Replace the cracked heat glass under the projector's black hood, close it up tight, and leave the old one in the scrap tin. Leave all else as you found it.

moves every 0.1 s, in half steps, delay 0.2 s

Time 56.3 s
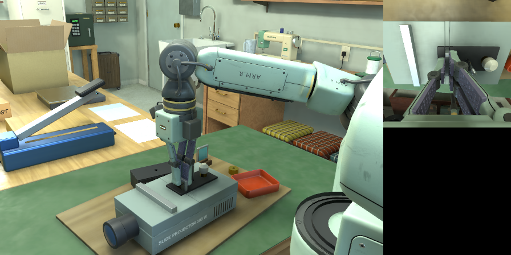C521 R495589410500600500574500567005e582546395

R500476500
R500458500
R502442501502502501500
R510422507506514494500e484472495
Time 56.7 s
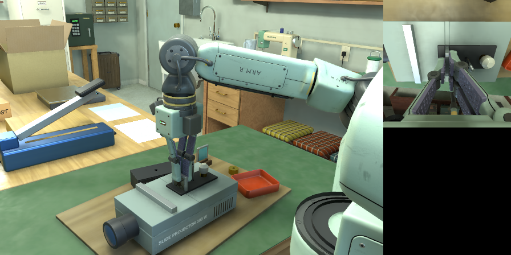C521 R495586410500600500574500567005e582545394

R520410513509526489500e474480502
R541432529509530487500e487490501
R564464545508530484500e508500496
R582506554508532484500
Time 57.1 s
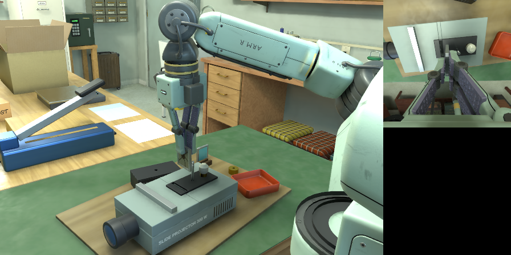C521 R498570412505600504581494558005e579540393

R587536557509534482500
R587554557508534481500
R582562554508534481500
R580566553506534480500
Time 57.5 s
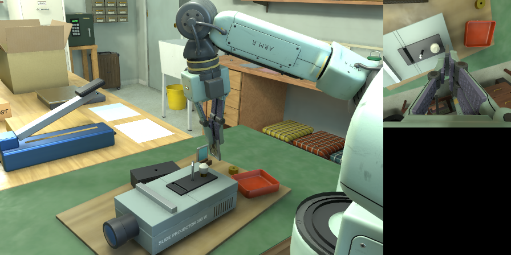C521 R512571422516598507590483539005e584541391

R580568553504534479500
R577564551503534481500e512508496
R575562550502532482500e508506498
R563544542503526485500
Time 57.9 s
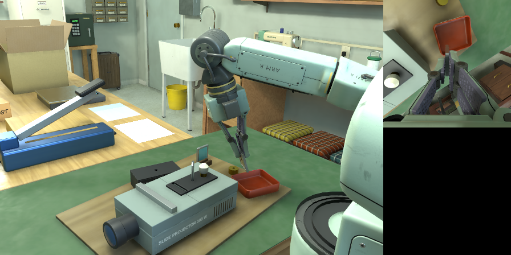C521 R532586435533594503594467512005e589544389

R542526530502518489500
R521512516
R507504504501502498500
hold
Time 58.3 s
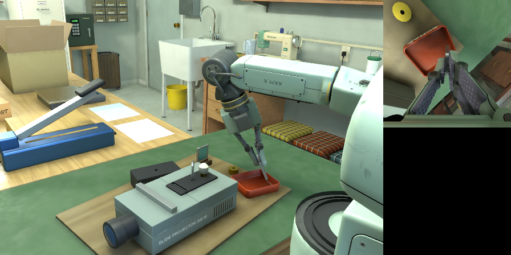C521 R544594443542591497591458496005e590545389

hold
R500520500
R500538500e503504499
R502540501e502498497
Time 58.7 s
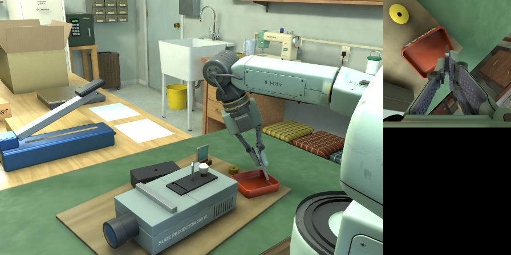C521 R544595443542591498590458495005e590545389

R500526500500500500518e499488494
R500512500
hold
hold
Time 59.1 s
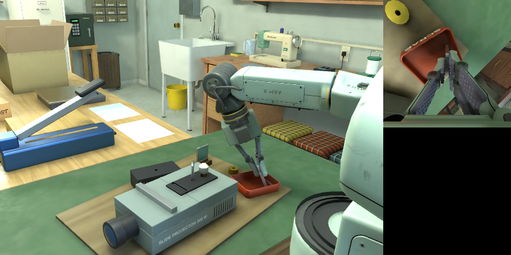C521 R544602443543590498590457495008e590545389

hold
hold
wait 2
R488506500
R476510501
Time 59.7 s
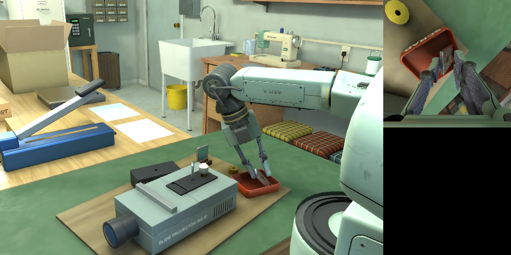C521 R544602443542590498590457496024e590545389

R470514502
R470508502
R470484502
R470460502
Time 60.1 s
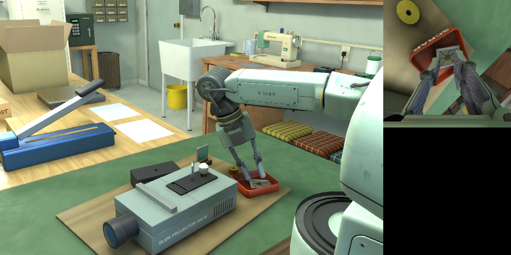C521 R540604443543590498590457496024e587545391

R478458500e483488503
R492468502501502503500e495502504
R488472514502512508500e493506507
R480470527501524513500
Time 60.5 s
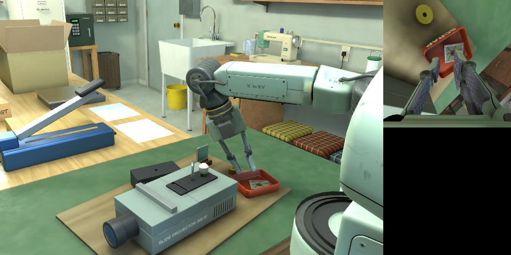C521 R534598443543590498590457495024e583543393

R468476541502532516500
R465488549503534517500
R463496550505534518500
R463498550507534519500
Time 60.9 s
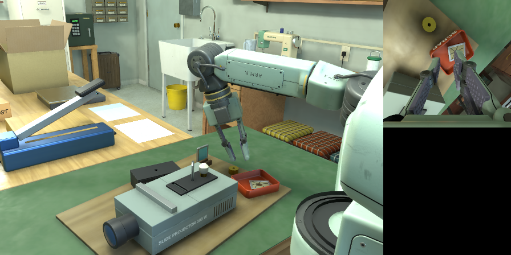C521 R530592449534594493592465481024e579544396

R461500551510534518500
R462502554511534517500
R461502551511534517500
R461504551512534515500
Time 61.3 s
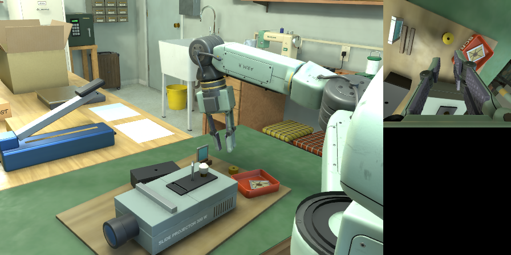C521 R522592459519598490588478457024e571547400

R463506552513532516500
R465508549513530513500
R472506539511526509500
R479504529508518506500
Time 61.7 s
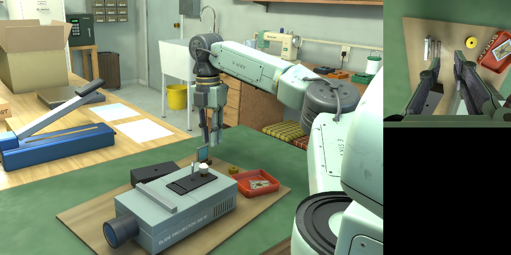C521 R514592470506600494576492435024e564550403

R490502515507510504500
hold
R502500501
hold
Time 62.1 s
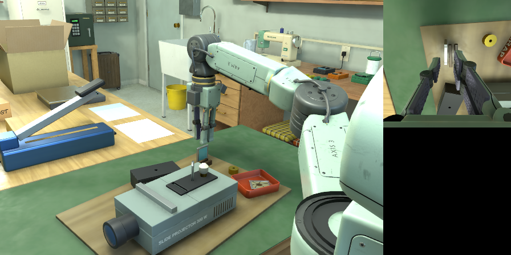C521 R510593477500600500566500425024e561551405

R500504500
R502516504
R504530508500498500500
R503536507
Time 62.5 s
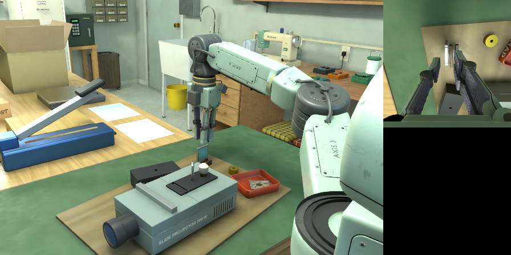C521 R510594477500600500566500425024e561551404

R501532503
R500522500
R500514500
R500506500
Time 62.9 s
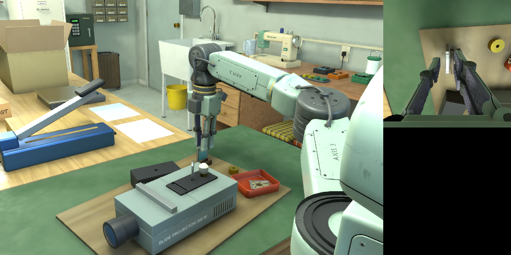C521 R510600478500600500567500426024e563554405

hold
hold
R500500500500500500476
hold
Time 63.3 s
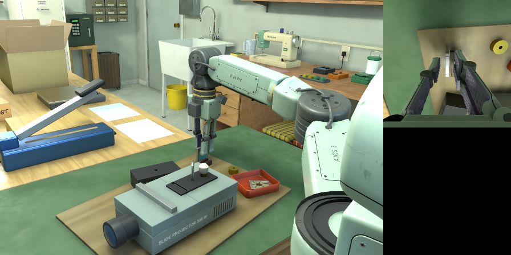C521 R510602478500600500567500426024e563555405

hold
hold
hold
hold
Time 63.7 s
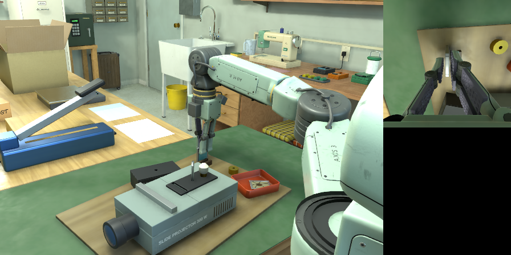C521 R510602478500600500567500426008e563555405

hold
hold
hold
hold
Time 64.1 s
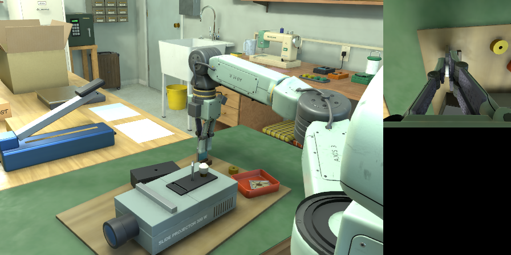C521 R510602478500600500567500426005e563555405

R500478500
R499456497500498500500
R497446483500486500500
R493448467500472500500
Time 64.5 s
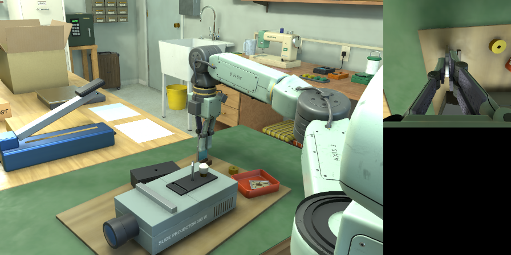C521 R511601478500600500567500426005e563555405

R490452453498464499500
R489454445498460499500
R486458441500460500500
R486460441500460500500
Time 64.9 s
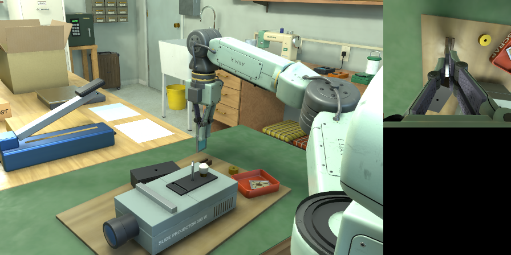C521 R509590472500600501578500438005e565549403

R486460438497460501500
R484464437497460501500
R485466435498460499500
R485466435498460499500
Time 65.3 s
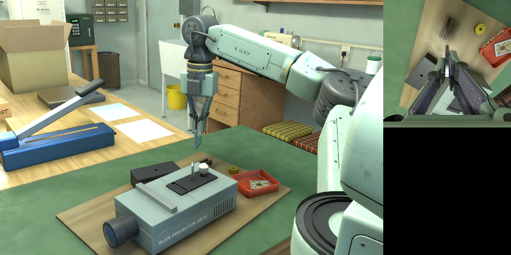C521 R506580457500600501595500467005e570544399

R485468435497462501500
R485470432497460501500e514498493
R484474430500460500500
R484478430500460500500
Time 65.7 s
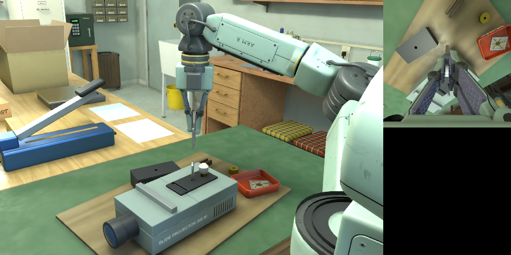C521 R502573443500600500600500496005e574541396

R485480432498460499500
R484484430497460501500
R482494429497460501500
R484506430498460499500
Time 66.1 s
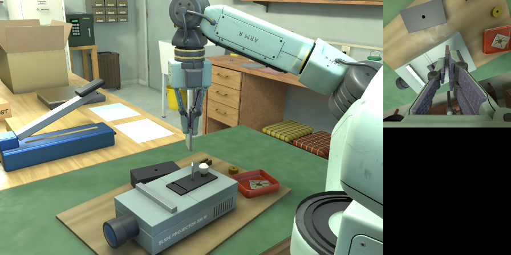C521 R500569430500600501598500522005e576540395

R485522435498460499500
R488538446499462502500
R491550463499464502500
R496552481497468501500e510526507
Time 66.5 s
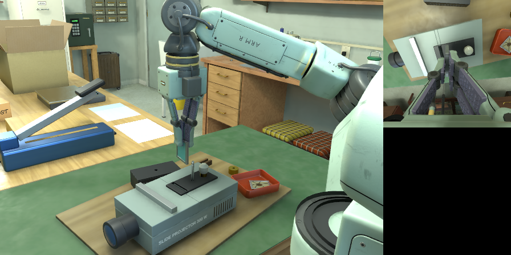C521 R496569416500600501587499549005e577542395

R499540494498482499500e509504497
R498526499e507492493
R500510500e506492494
Re505496496
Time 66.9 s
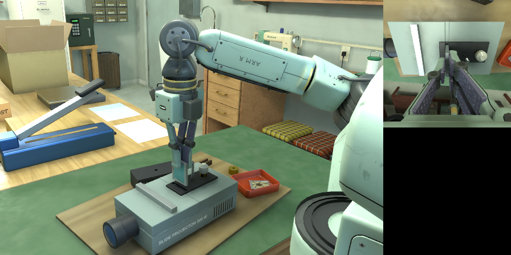C521 R495580411500600500574500567005e580546396

hold
R500500500
hold
R500502500
R500504500
R500508500
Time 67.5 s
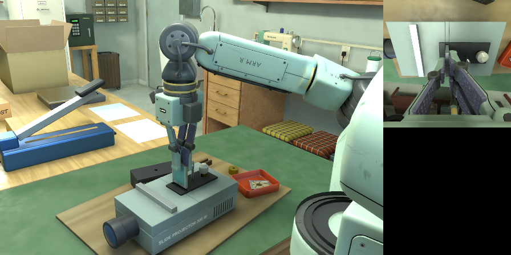C521 R495581410500600500574500567005e580545395

R500510500
R500510500
R500510500
R500510500
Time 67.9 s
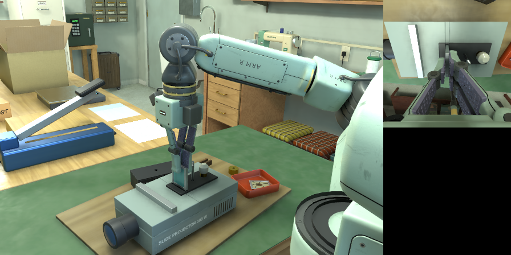C521 R495582410500600500574500567005e580546395

R500510500
R500510500
R500510500
R500510500
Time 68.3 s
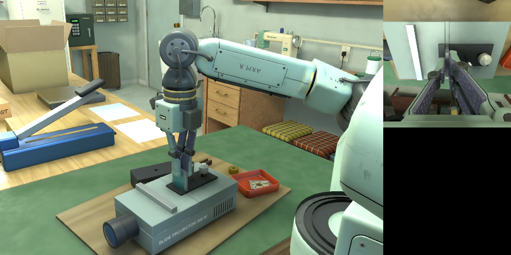C521 R495585410500600500574500567005e581547396

R500510500
R500510500
R500510500
R500510500
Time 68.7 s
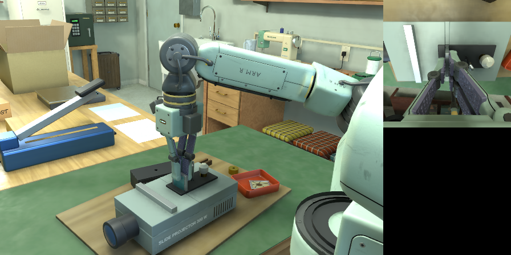C521 R495587410500600500574500567005e581548396

R500512500
R500512500
R500510500
R500500500
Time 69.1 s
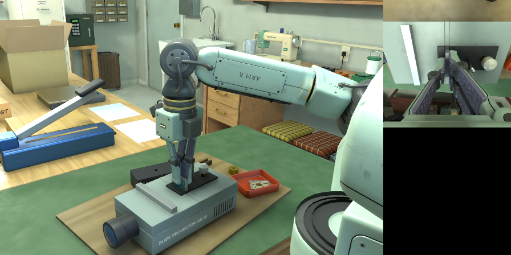C521 R495589410500600500574500567005e582549396

hold
hold
hold
hold
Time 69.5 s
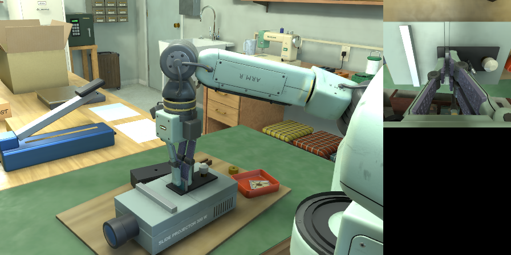C521 R495590411500600500574500567005e582549396

hold
R500500500500500500514
hold
hold
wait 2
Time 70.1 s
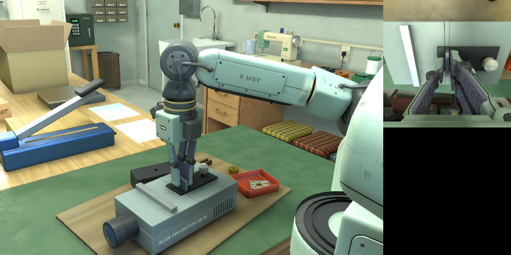C521 R495590411500600500574500567013e582549396

hold
R500498500
R500466500
R500426500500498500540
R496428509500488500540
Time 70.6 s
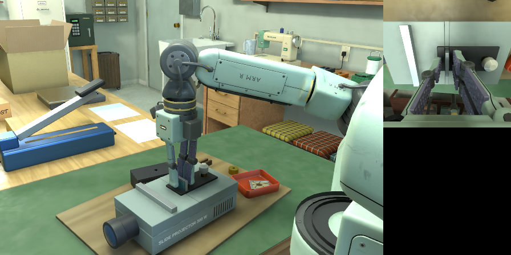C521 R495589411500600500574500567020e582549396

R490460522500474500540
R484488535500464500540
R482504538500462500540
R482510541500462500540
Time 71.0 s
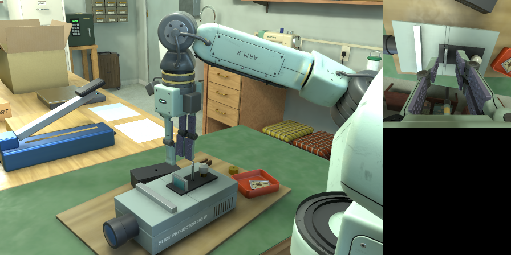C521 R494577414500600500565500576035e578545396

R482514541500462500532e477510513
R481516540500462500500e480496506
R484518539502464501500e481498507
R484520539502462501500
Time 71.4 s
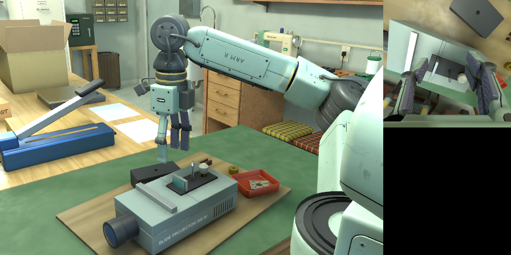C521 R490579422500600499542501591070e573548400

R483520537502462501500
R483522537500462500500
R483522537500464500500e480508508
R484524535502462501500e482494502
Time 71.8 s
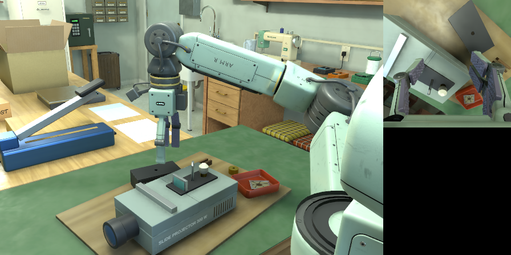C521 R486583430500600499515501599080e568550402

R486526536502462501500e483498503
R485526533502462501500
R485528533502464501500
R486528532502464501500
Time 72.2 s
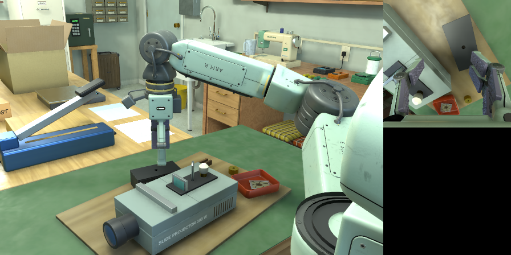C521 R483588437500600499490501600080e564551404

R486530529500464500500
R489526524501470498500
R492520516502478501500
R497510508502488501500
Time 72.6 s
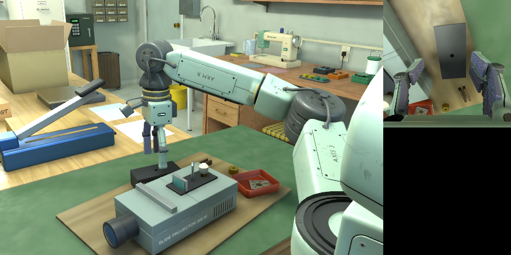C521 R480595444500600499461501592080e559555406

hold
hold
R500518500
R500538500
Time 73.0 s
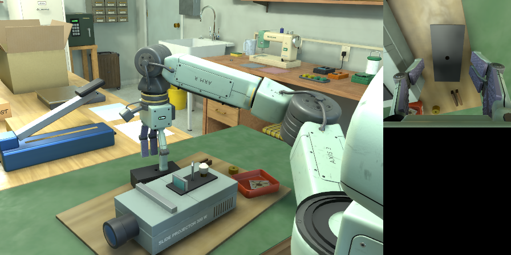C521 R479597446500600500454500589080e558557407

R500546500
R500540500
R500526500
R500516500
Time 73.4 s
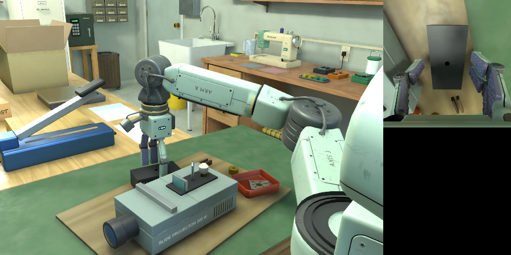C521 R479603446500600500454500589080e559560407

R500508500
hold
hold
R498500499500500500469
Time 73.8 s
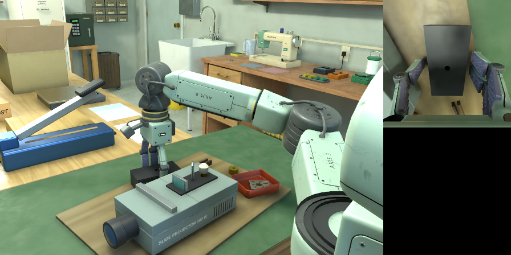C521 R479607446500600500454500589080e560562408

hold
R500500500
hold
hold
hold
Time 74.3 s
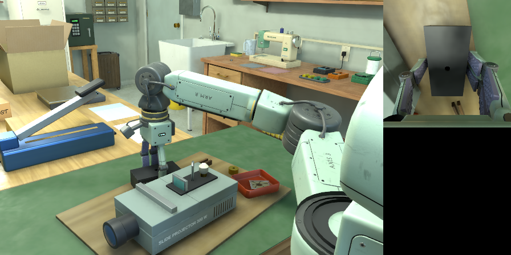C521 R479607446500600500454500589065e560562408

hold
hold
hold
hold
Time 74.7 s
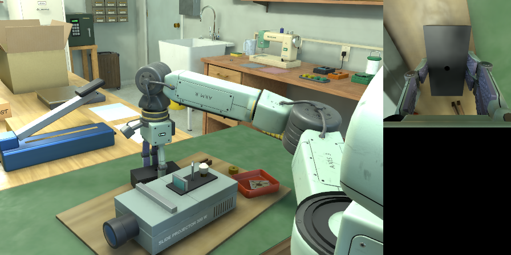C521 R479607446500600500454500589058e560562408

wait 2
R500488500
R501474498
R503452495500496500500
R508434488500492500500
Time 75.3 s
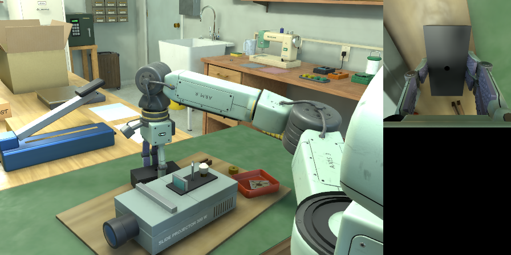C521 R479606446500600500454500589058e560561408

R518420476500488500500
R530416462500486500500
R539418452500486500500
R544424445498486499500
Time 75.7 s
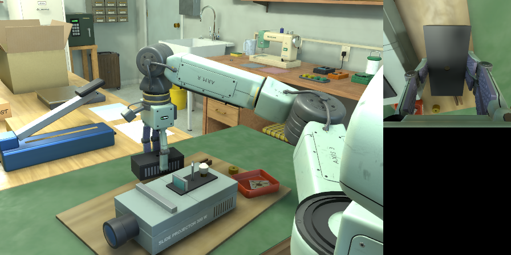C521 R481594443500600500450500586058e561555406

R547434440498486499500
R551440438498486499500e553454463
R554452433498488499500e556454458
R551466433498488499500e555476464
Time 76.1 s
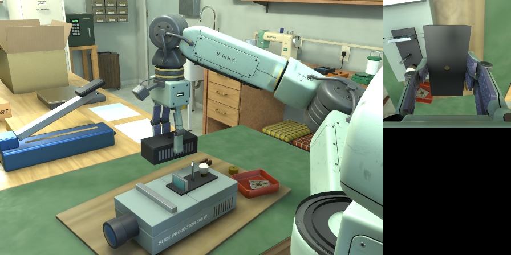C521 R490578432500600501441499581058e569548401

R542492447498490499500e546500478
R528518465498492499500e534514489
R514546483e524524499
R503562495e518530505
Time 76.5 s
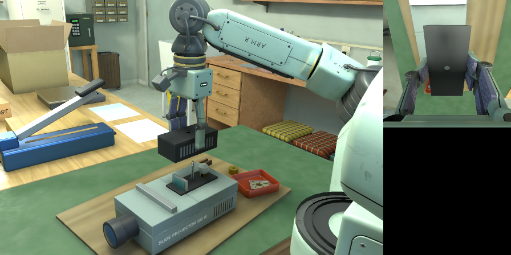C521 R500570419500600501434499575058e581542394

R500556500
R500542500
R500518500
R500506500
